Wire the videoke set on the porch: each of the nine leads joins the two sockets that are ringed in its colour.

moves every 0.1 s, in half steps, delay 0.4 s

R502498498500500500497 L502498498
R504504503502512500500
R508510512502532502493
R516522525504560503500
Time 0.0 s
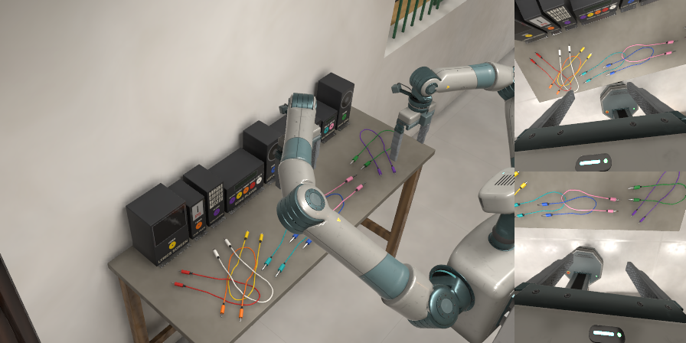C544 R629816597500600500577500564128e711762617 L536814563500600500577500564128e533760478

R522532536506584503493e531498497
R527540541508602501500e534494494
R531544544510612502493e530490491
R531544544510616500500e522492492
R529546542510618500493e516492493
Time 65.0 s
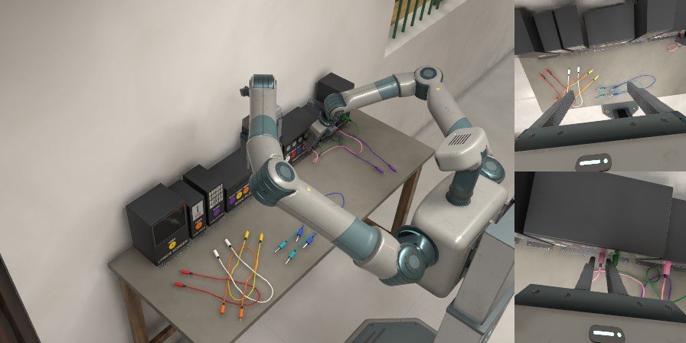C544 R562883678474594522565500576025e661801673 L510814586500600500569500573128e517760501

R472496355498460500500e442492481
R472498355498460500500
R472498355498460500503
R472500353500460500500
R472498353500460500500
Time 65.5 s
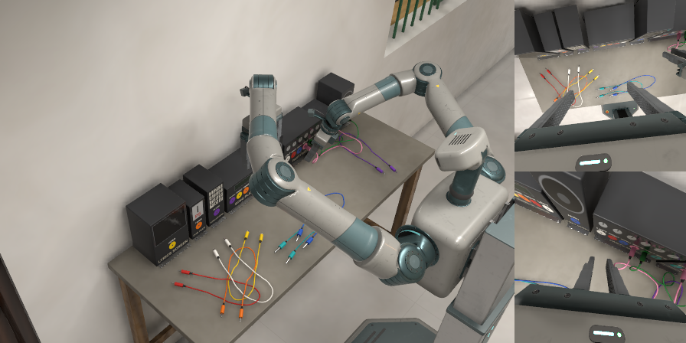C544 R558877653469594516544500590028e658796671 L510814585500600500569500573128e516760501

R473498355500460500500e421496463
R473498355500460500503e420494459
R473498355498460500500e419496455
R474498353498460500500
R473498355498460500500
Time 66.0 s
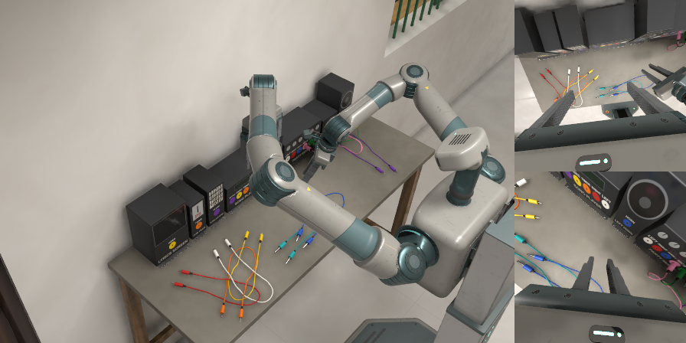C544 R552877623466594506517499598031e645795666 L510814585500600500569500573128e516760501

R473498355500460500503
R473498355500460502500
R475500355500460502500
R475502355498458502500e419508430
R476512362498450500500e423522433
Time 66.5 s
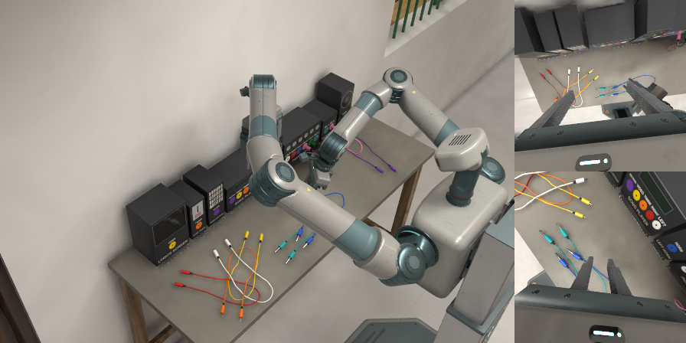C544 R546877594467594497489500599037e628793656 L509814585500600500569500573128e517760501

R480530372498438500500e431538441
R488546398500432500503
R495552436500436502500
R500542467500452502500
R502526488
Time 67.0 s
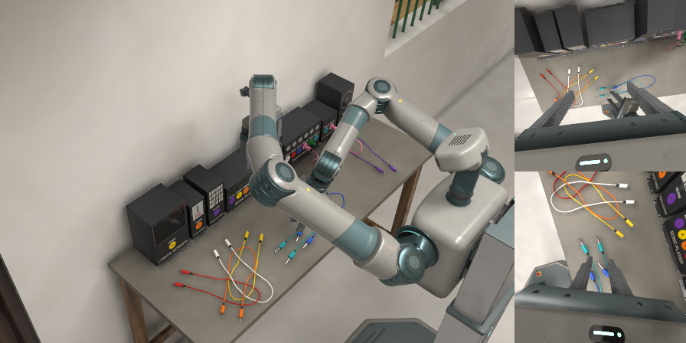C544 R541878568468594488464500593037e611794643 L509814585500600500569500573128e517760501

hold
hold
hold
hold
hold
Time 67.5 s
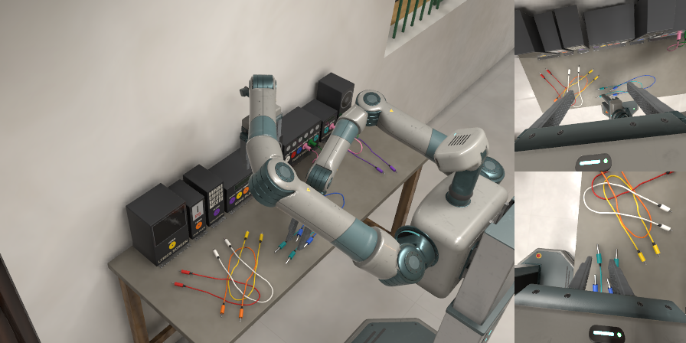C544 R539887555476594477431500572040e604804637 L509814585500600500569500573128e517760501

hold
hold
hold
R504498503
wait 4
R500514498500498500496
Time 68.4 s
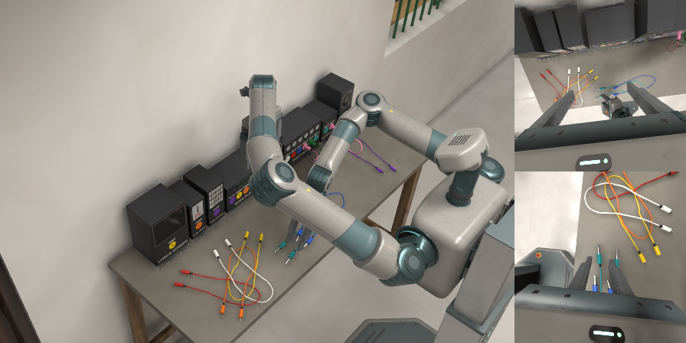C544 R539887555475594477430500572040e604804637 L509814585500600500569500573128e517760501

R497530495498498500493
R495546493
R493552493
R497550493
R499542496
R502526498
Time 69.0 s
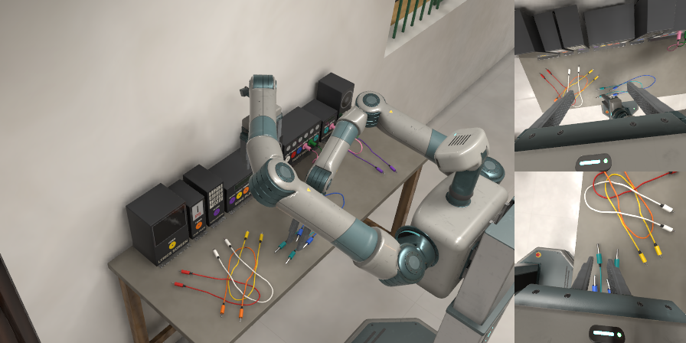C544 R539889555476594476430500571033e604806638 L509814585500600500569500573128e517760501

hold
hold
R502500500500500500466
hold
hold
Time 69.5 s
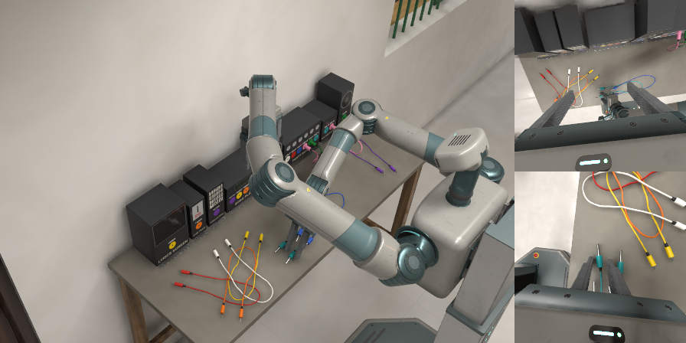C544 R538898554476594475430501571033e602813636 L509814585500600500569500573128e517760501

hold
hold
hold
R502466500502506502500 L500500480502500500494
R502432502502512502500 L496504455504500499482
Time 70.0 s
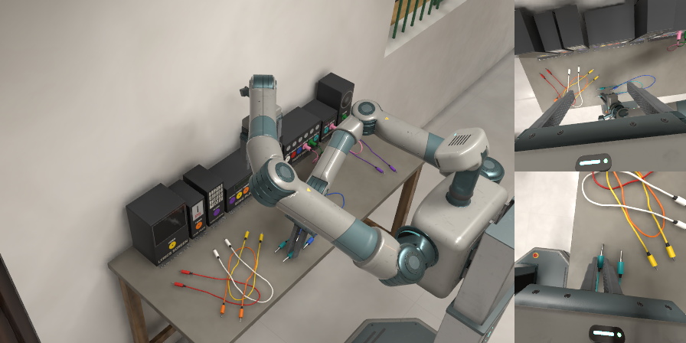C544 R538899554476594475430501571013e602813636 L509814585500600500569500573128e517760501

R501386506500520500500 L490508421507500497500
R504354513500524498500e522402504 L486510396509500496488
R503336531500530498500e535390510 L485514381511500496500
R506330548500534498500e545386512 L484514375511500496488
R507330560500538498500e554392516 L484516373511500496500
R506330568500538498500e557396512 L482516373511500496488
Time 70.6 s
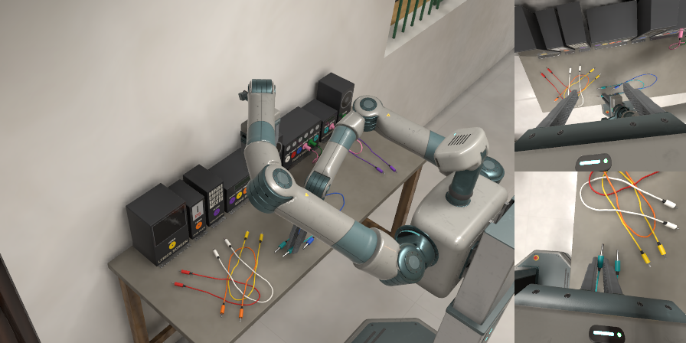C544 R538893554474594477432500574013e603807637 L509815581500600501569499573110e515761494

R506330570500538498500 L482516373511500494500
R506330570500538498500 L482516373509498494488e504562369
R507332572502540498500 L481516370509498494500e511566372
R507332572502540498500 L483514371509500496487
R507332572500540498500 L483516371511500496500
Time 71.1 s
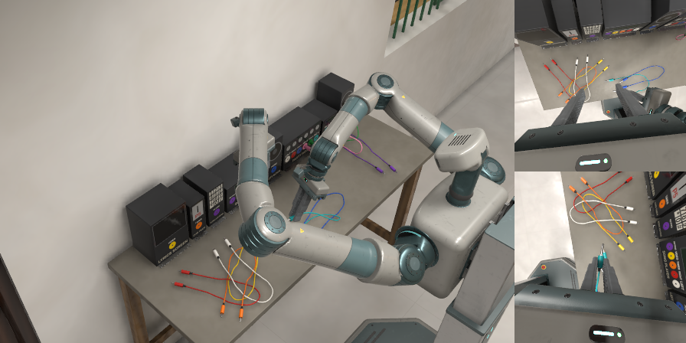C544 R538857564471594484453500588013e612784639 L504818555503599510568490572074e510770466

R507332572500538498500e547422476 L482516373511500496490
R509332573500538498500e542422469 L482516377511498496500
R509330573500538498500e535424462 L485514383509498496495
R509330571502538498500e529428452 L489510404
R509332573502540498500e518434444 L492508430505500497500
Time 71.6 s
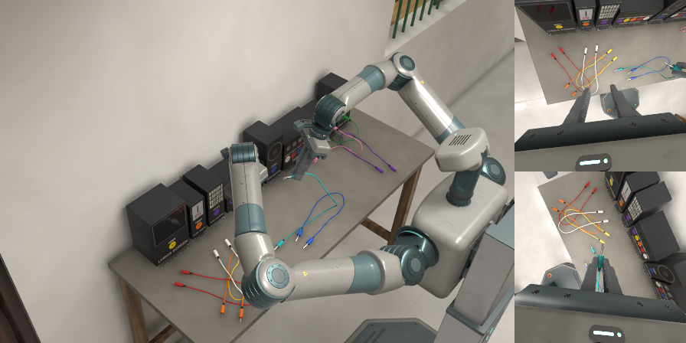C544 R538824578469595493479500598013e623766639 L500822529507598518568482571049e513784438

R509332573502540498500e510438435 L495504458
R509334573500540500500e499442425
R510342569500536500500e489448415
R510350567500534500500e477456404
R526378578502532500500 L504498499
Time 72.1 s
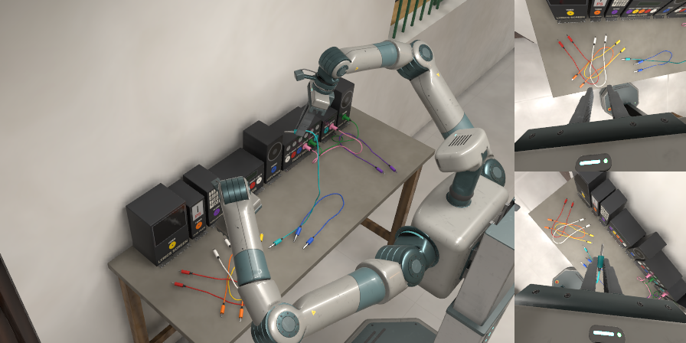C544 R539790593470595501505500600013e631751631 L497825507509596525566475571034e518799421

R551416599502530500500
R569478612504526501500
R573540611502520502500
R569594602502514502500
R562626593500510502500e589550628
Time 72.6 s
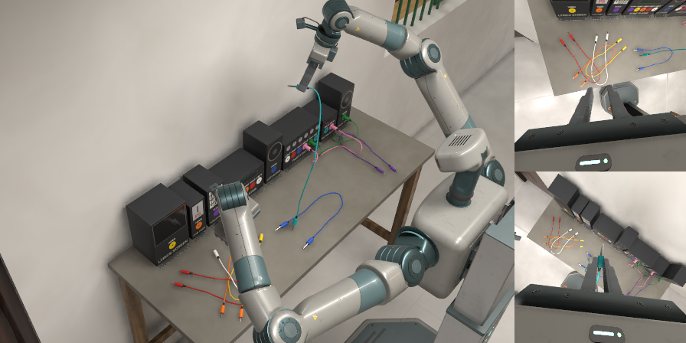C544 R540759607472596508530501595013e630740616 L496825504510596525566475570034e519801420

R560640586500508500500
R560644584500508500500
R560646584500508500500
R562646586498508502500e577576593
R562646586498508502500e576576583
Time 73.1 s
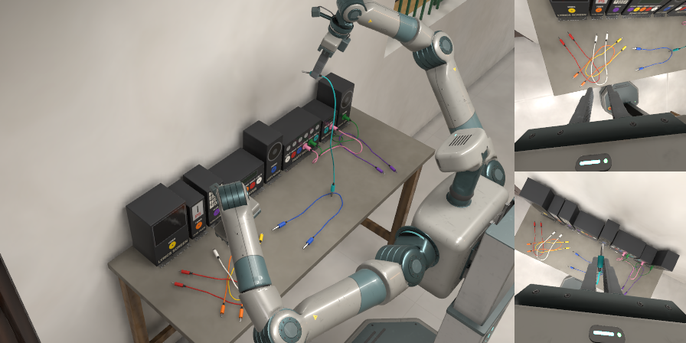C544 R553766628472595514543500590013e645743633 L497825505510596525566475570034e519801420

R562646586500510500500
R562646586500508500500
R560646586500508500500
R560646586500508502500e569586555
R560646586502510502500e569582547
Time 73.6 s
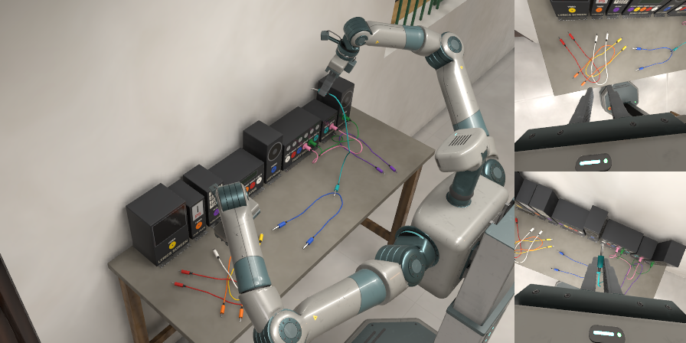C544 R564796646472595515548500587013e662757654 L496825504510596525566475570034e519801419

R562646586502510502500e568582541
R562644586502510500500e562586538
R561646588500508500500e561586533
R559646588500508500500e560582527
R560646586502508502500
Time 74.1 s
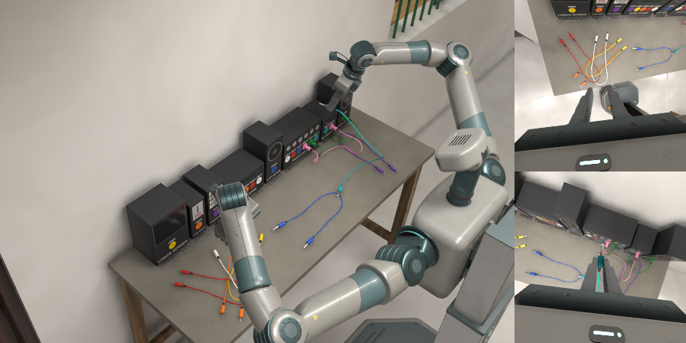C544 R575826664472595517554500584013e677774667 L496825504510596525566475570034e519801419

R560646586502510502500
R554646585502510502500
R538644584502514500500
R519632577502514500500e492560511
R499606559502514500500
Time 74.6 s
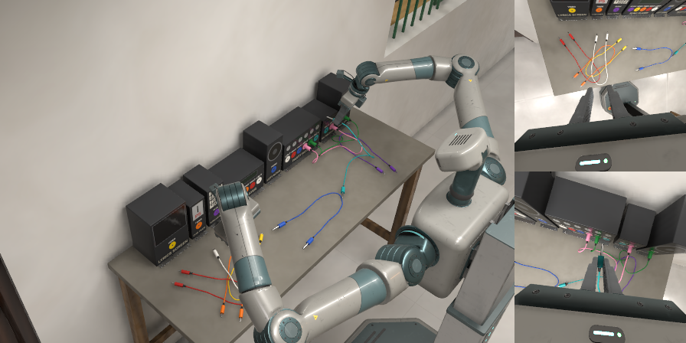C544 R586856682473594519559500581013e690791673 L496825505510596525566475570034e519801419

R489572541502512500500
R490538521
hold
hold
hold
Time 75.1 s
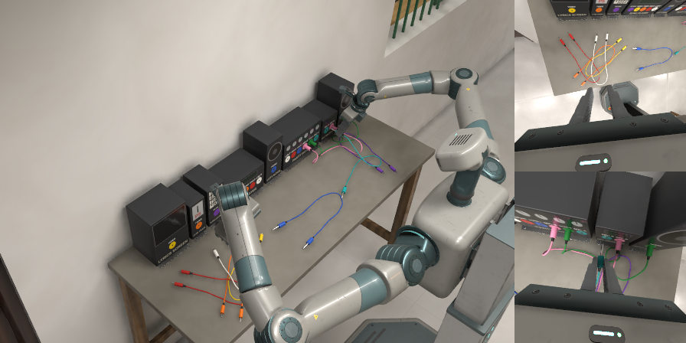C544 R593883698474594522566500575013e694805676 L496825505510596525566475570034e519801419

hold
hold
hold
L502496498
R500498498 L504496499
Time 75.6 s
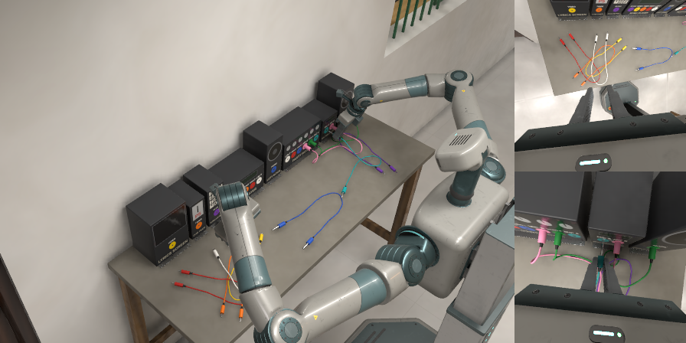C544 R591888700475594523568500573013e691807676 L496825505510596525566475570034e519801419

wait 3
R497498504
R492498509
R488498512498500500500
R485498514
R483498515
